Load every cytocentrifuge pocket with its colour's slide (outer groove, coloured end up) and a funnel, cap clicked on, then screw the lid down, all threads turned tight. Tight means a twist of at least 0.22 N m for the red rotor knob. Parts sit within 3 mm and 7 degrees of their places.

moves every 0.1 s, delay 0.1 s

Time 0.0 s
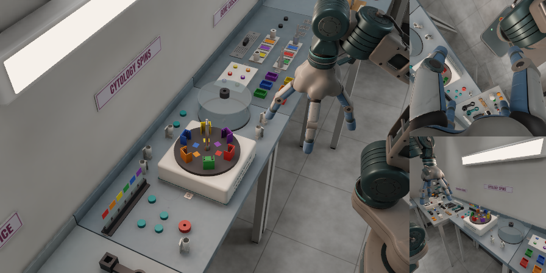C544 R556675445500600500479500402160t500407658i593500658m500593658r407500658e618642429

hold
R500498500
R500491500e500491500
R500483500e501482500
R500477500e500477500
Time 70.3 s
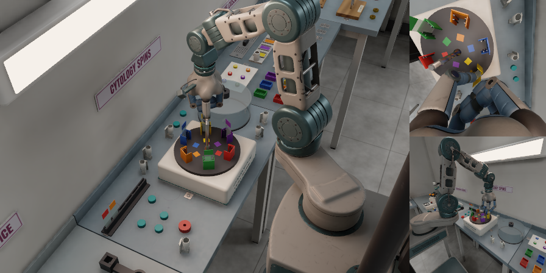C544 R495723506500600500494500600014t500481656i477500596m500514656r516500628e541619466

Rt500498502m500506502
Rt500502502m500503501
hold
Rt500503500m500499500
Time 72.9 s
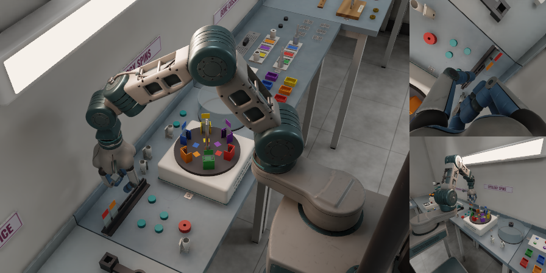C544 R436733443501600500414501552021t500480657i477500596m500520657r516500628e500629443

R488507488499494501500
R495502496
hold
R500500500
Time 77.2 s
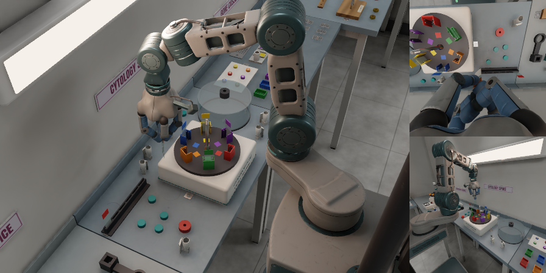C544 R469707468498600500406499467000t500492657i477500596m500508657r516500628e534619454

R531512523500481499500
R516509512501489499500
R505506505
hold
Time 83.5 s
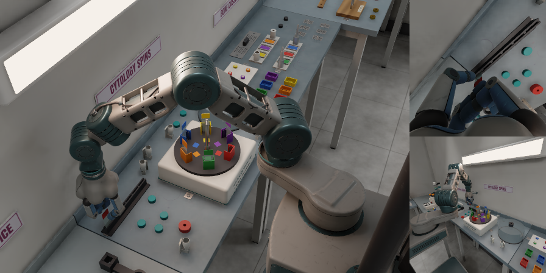C544 R428743431500600500589500455021t500480658i477500596m500520657r516500628e490642440

hold
R500500500
Rt500511499m500491500
Rt500512499
Rm500490499
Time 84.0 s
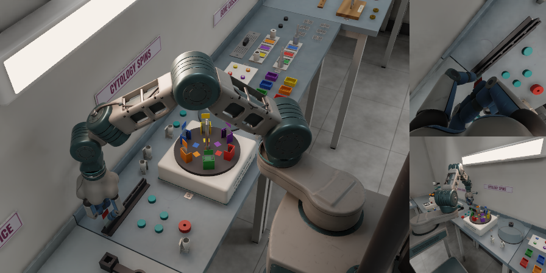C544 R428744431500600500589500455017t500482658i477500596m500518657r516500628e490642440

Rm500493498
Rm500496499
Rm500497499
Rt500502499m500495499
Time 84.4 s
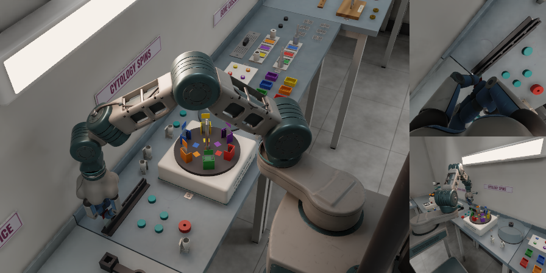C544 R428744431500600500589500455000t500491657i477500596m500509657r516500628e490642440

Rt500503499m500494498
Rt500504499m500493497
Rt500504498m500493496
Rt500505497m500492495
hold
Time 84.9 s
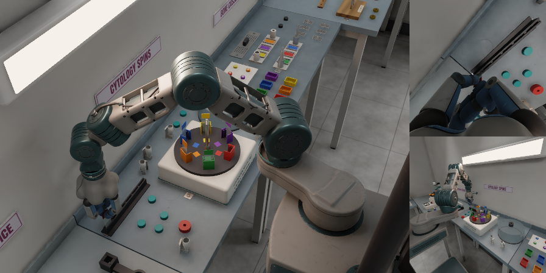C544 R428744431500600500589500455000t500492657i477500596m500508657r516500628e490642440

hold
R500497500
R500491500
R500478500
R501465501500501500500
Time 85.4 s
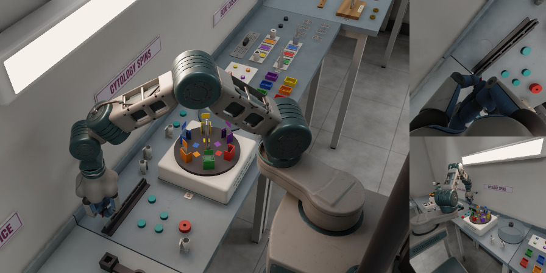C544 R428742431499600500589500455000t500492657i477500596m500508656r516500628e491642440

R506456503500506500500
R512451507500513500500
R524449514500525499500
R534449519500537499500
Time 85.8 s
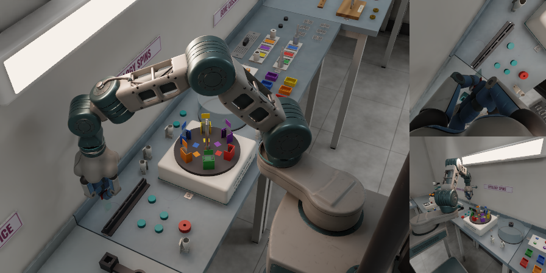C544 R431722433499600500583501444000t500492657i477500596m500508656r516500628e498634441

R541450523500544499500
R544453524500546499500
R545464524500547499500
R545475524500547499500
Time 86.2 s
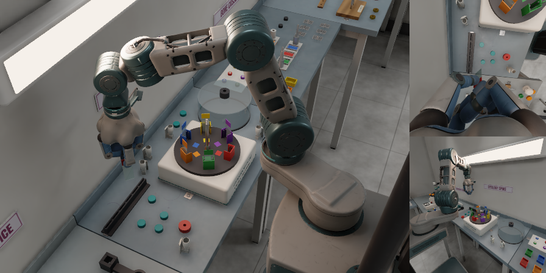C544 R448702443498600500534501406000t500492657i477500596m500508656r516500628e517623447

R545487524499547499500
R544495525499548499500
R544500525500548499500e540496511
R544501525500547499500
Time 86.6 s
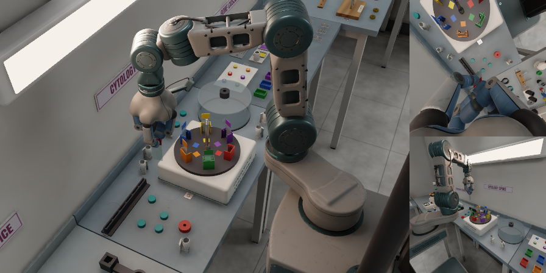C544 R467697453498600500466500406000t500492657i477500596m500508656r516500628e536618451

R545500525500547499500
R545500524499547499500
R544501524499547499500
R544503525500547499500
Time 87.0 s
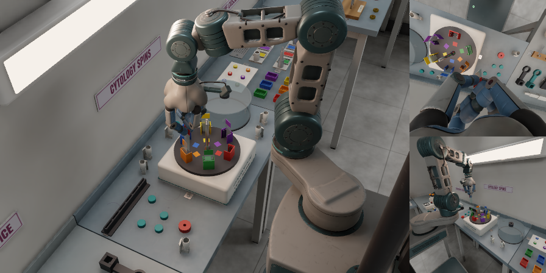C544 R486697463499600500414499449000t500492657i477500596m500508656r516500628e554617454

R544510524500547499500
R543519523500546499500
R540528522500543499500
R534532519500537499500
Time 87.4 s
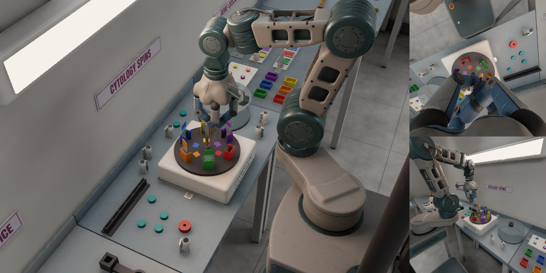C544 R504703474500600500401500514000t500492657i477500596m500508656r516500628e569619451

R523524513500525500500
R512513507500513500500e505499502
R505505503500505500500e503498505
R501502501e501499505
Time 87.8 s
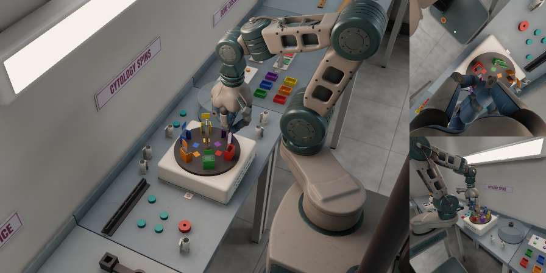C544 R513712478500600500411500545000t500492657i477500596m500508656r516500628e573619450

Re501499504
hold
R500500500
Re501499505
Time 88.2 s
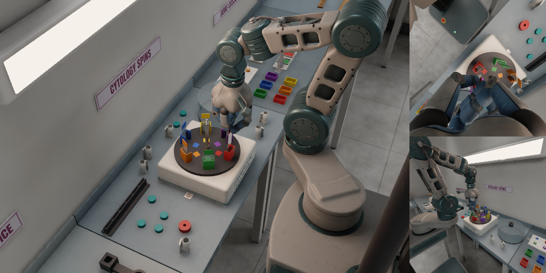C544 R513712479500600500411500545000t500492657i477500596m500508656r516500628e573619451

hold
hold
hold
hold
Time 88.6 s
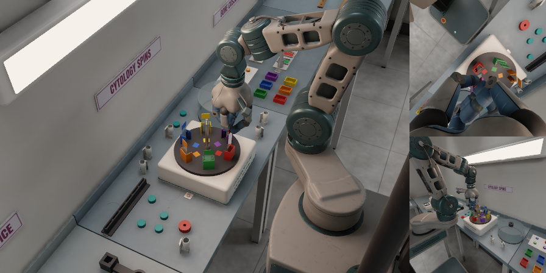C544 R513712478500600500411500545000t500492657i477500596m500508656r516500628e574619453

R502502499500500498500
R503504498499500496500
R502506498
R500508499
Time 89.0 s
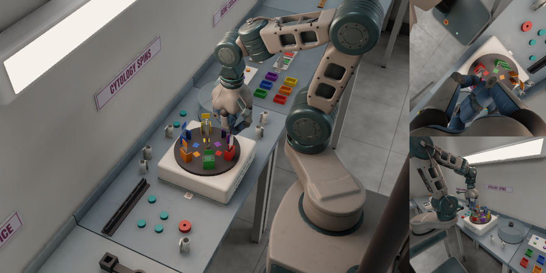C544 R513713478503600499411503545000t500492657i477500596m500508656r516500628e572618453

R500512500e495498508
R500515500e494497511
R501516500e493498510
R500515500e493499508
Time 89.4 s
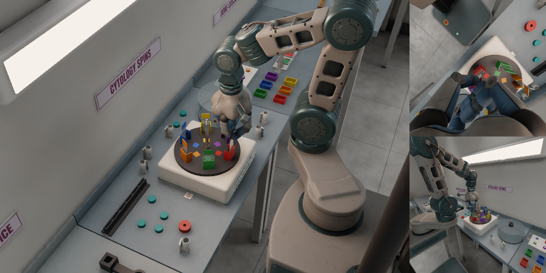C544 R513719478504600499411504545000t500492657i477500596m500508656r516500628e570618456

R500512500e495500507
R500508500
hold
hold
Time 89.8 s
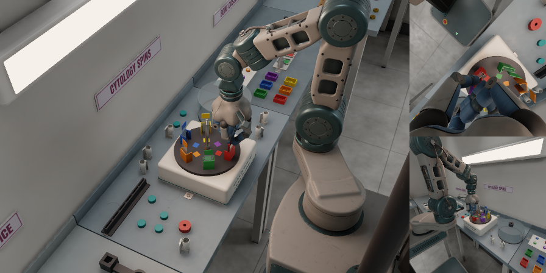C544 R514723478504600499411504545000t500492657i477500596m500508656r516500628e567617459

R500500500
hold
Rt500488501m500509500
Rt500487498
Rt500487498m500509500
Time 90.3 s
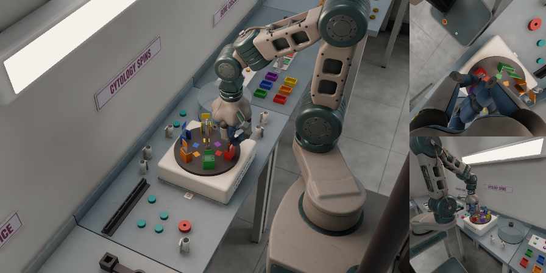C544 R513723478504600499411504545004t500487657i477500596m500510656r516500628e567617459

Rt500486500m500509500
Rt500492502m500511501
Rt500497502
hold
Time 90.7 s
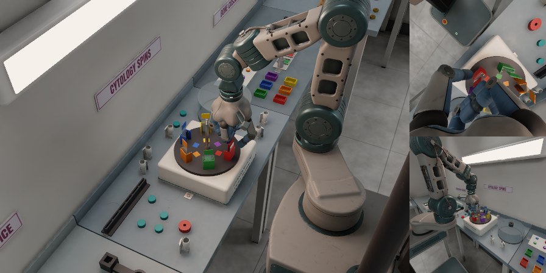C544 R513723478504600499411504545031t500472657i477500596m500522657r516500628e567617459

hold
hold
hold
R502494503
R504488507500501500500e510500502
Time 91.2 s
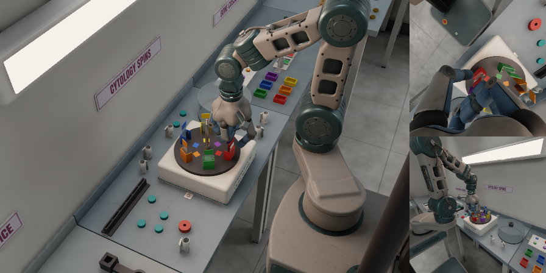C544 R513723478504600499411504545034t500473657i477500596m500526657r516500628e567617459

R510479517
R517475527500502500500
R520482535500502501500
R523494538500502501500
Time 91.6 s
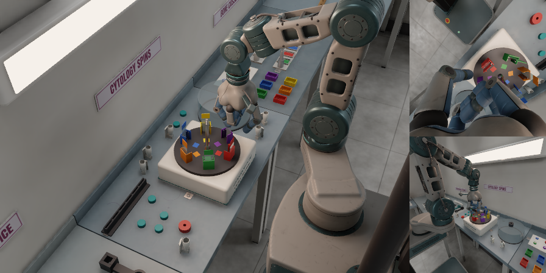C544 R518715485503600499412503547034t500473657i477500596m500526657r516500628e574617458

R524509540501502501500
R524522540501502501500
R524537540501502500500
R524548540501502500500
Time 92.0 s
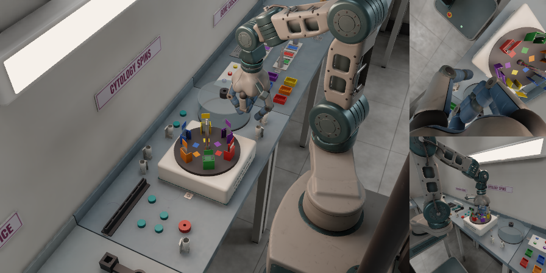C544 R528720503501600499413502549034t500473657i477500596m500526657r516500628e574617461

R522550537501502501500
R519546532501502501500
R513532521
R507518511
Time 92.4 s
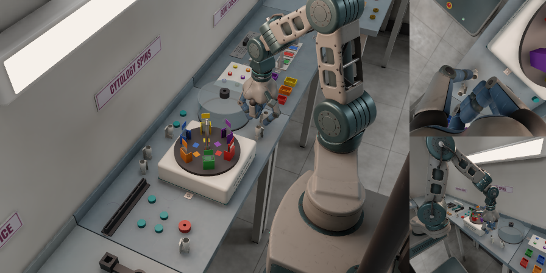C544 R537739518501600499414502552034t500473657i477500596m500526657r516500628e567621477

R502507504
R500502501501501500500
hold
hold
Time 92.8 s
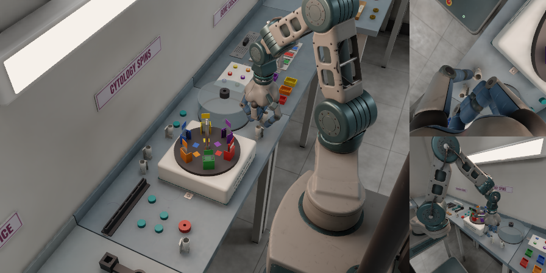C544 R538742520501600500415501552034t500473657i477500596m500526657r516500628e565623481

hold
R500501500
hold
R500505499
R500509499501499501500
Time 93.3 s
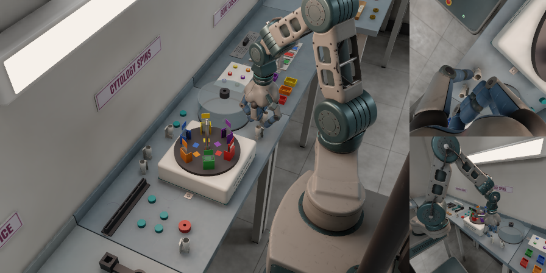C544 R538743520501600500415501552034t500473657i477500596m500526657r516500628e565623481

R500512499
R500512500
R500511500
R500508500
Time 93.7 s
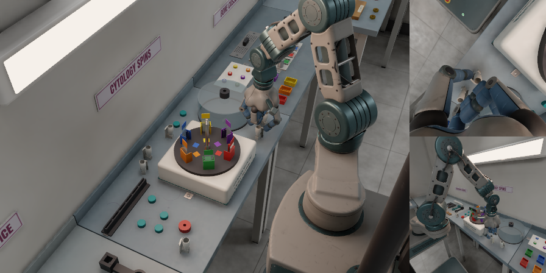C544 R538747520500600501414500552034t500473657i477500596m500526657r516500628e563625483

R500504500
hold
R500500500
hold
Rt500509500m500491500
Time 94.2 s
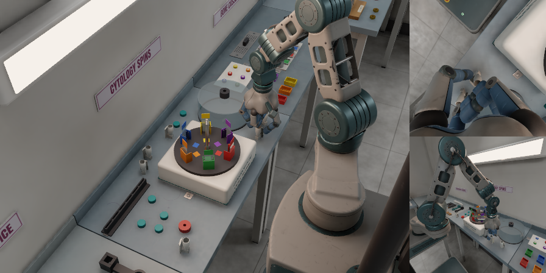C544 R538749520500600501414499552034t500473657i477500596m500526657r516500628e562626485

Rt500511500
Rt500509500m500491500
hold
Rt500502500m500496500
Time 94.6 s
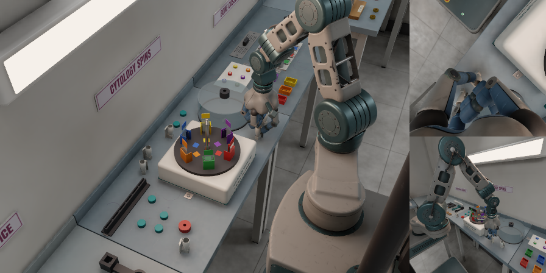C544 R538749520500600501414500552017t500483658i477500596m500519658r516500628e562626485

Rt500503500m500494499
Rt500504499m500493498
Rt500505498m500491497
Rt500506497m500491496
Rt500507496m500490495
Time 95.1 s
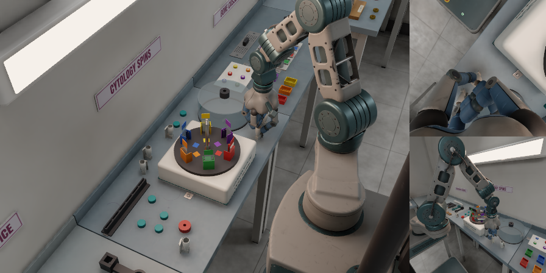C544 R538749520500600501414499552014t500483658i477500596m500517659r516500628e562626484

hold
hold
hold
R499494499
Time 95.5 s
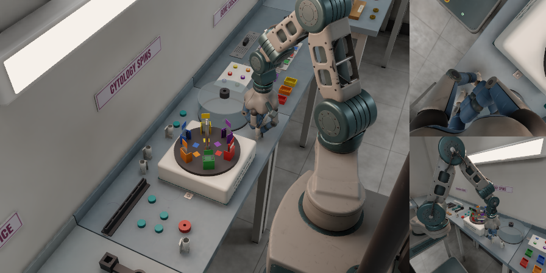C544 R538749520500600501414499552014t500484658i477500596m500517658r516500628e562626485

R498486498500502500500
R493468491500509500500e513489477
R486452483500518500500
R478442472500528500500
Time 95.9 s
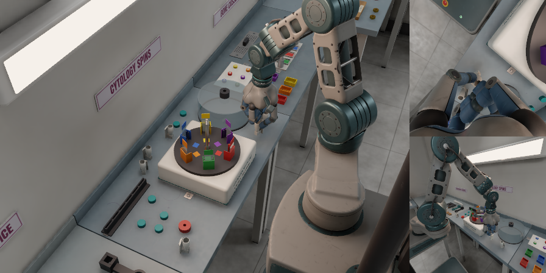C544 R536740517500600501419499559014t500484657i477500596m500517658r516500628e565623480

R471440464499536500500
R467439459499541500500
R467442457499543500500
R466454457499543500500
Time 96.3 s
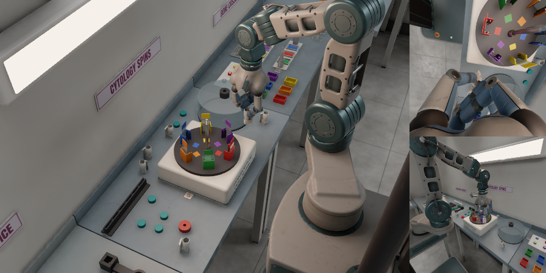C544 R524715502500600501460498592014t500484657i477500596m500517658r516500628e573617461

R466469458499542500500e500502489
R469486462499539500500
R474501467499534500500
R482520477499523500500
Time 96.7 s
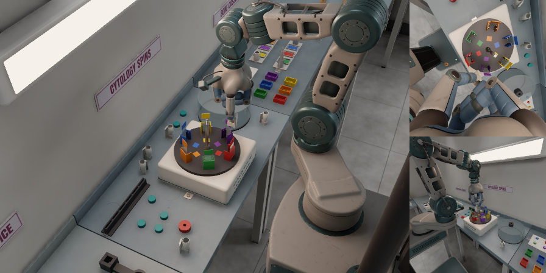C544 R512704485500600501517499598014t500484657i477500596m500517658r516500628e574618454

R490532488499512500500
R497530496499505500500
R499520499
R500509499
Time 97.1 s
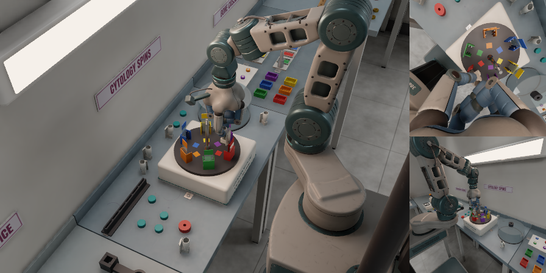C544 R508714481501600500534499594014t500484657i477500596m500517658r516500628e567618455

R500503500
hold
hold
R500500500
hold
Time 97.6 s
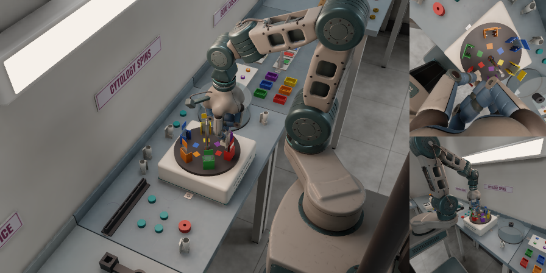C544 R508717481501600500534500594014t500484657i477500596m500517658r516500628e566617456

hold
R502502498502498500500
R505504497504496499500e506500502
R504507498e503500504
R502509500e498499505
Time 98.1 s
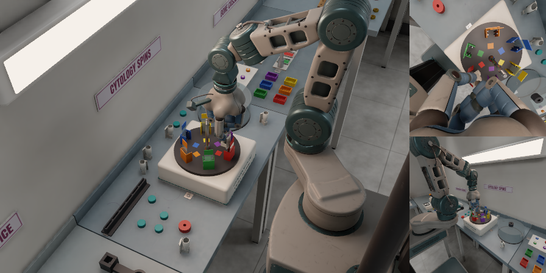C544 R508717480501600503531497595014t500484657i477500596m500517658r516500628e567617456

R500512500e495499506
R500515499e493499507
R500516500e492500507
R500515500e492500507
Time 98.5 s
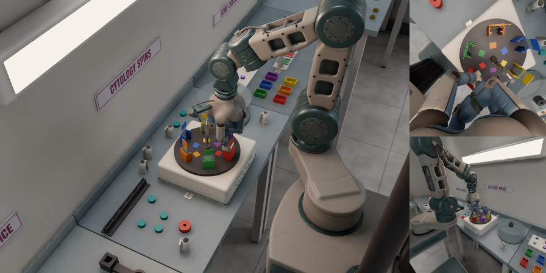C544 R509722480502600504530496595014t500484657i477500596m500517658r516500628e565617458

R500511500e494500505
R500508500e497500503
hold
R500501500
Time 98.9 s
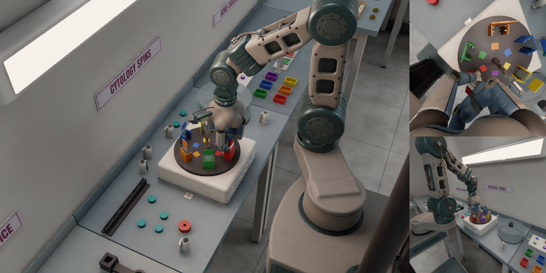C544 R509727480502600504530496595014t500484657i477500596m500517658r516500628e562617461

hold
hold
Rt500484499m500509499
Rt500488496
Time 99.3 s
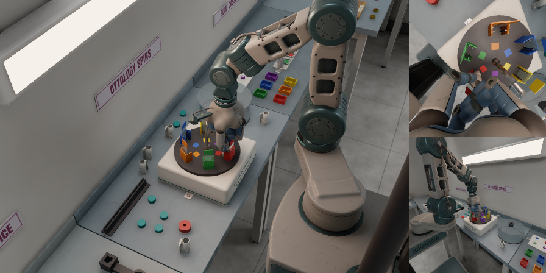C544 R509728480501600504530496595014t500484657i477500596m500517658r516500628e562618461

Rt500488496m500509499
Rt500495500m500507500
Rt500500503m500503500
Rt500503504m500501501
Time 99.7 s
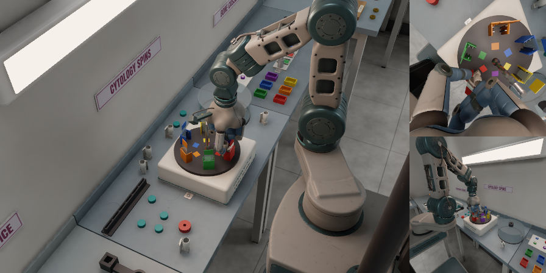C544 R509728480501600504530496595038t500470655i477500596m500527657r516500628e562618461

hold
Rm500499500
Rt500501500
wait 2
R500495500
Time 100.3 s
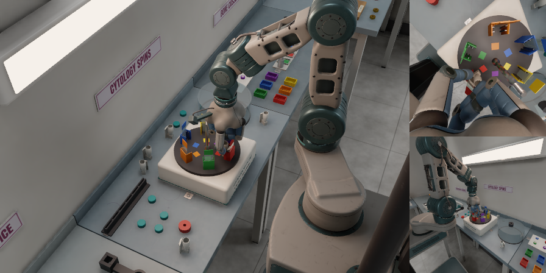C544 R509728480501600504530496595034t500473658i477500596m500526658r516500628e562618461

R500488499500499500500
R500473493500494500500
R497460488500487500500
R482453487500475500500
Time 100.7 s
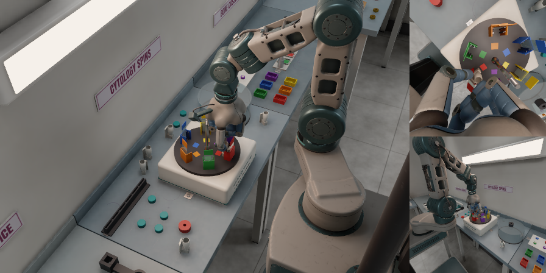C544 R509722479501600504527496596034t500473658i477500596m500526657r516500628e566617459

R465455491499465500500
R453468497499459499500
R450484503499457499500
R449500507499456500500
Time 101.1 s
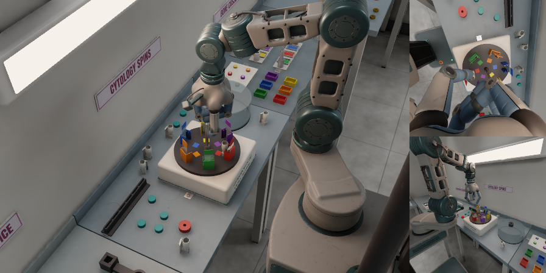C544 R499706475499600503490496599034t500473658i477500596m500526657r516500628e565617459

R449512509499456500500
R449529509500456500500
R449545509500457500500
R449555509500457500500
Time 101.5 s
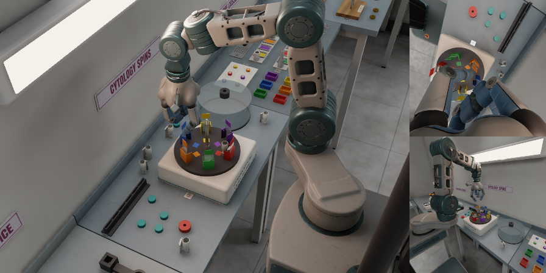C544 R476709478499600501427499568034t500473658i477500596m500526657r516500628e542620462

R450557509500457500500
R454555507500460501500e446536511
R460550505500465501500e455536509
R473536503500476501500
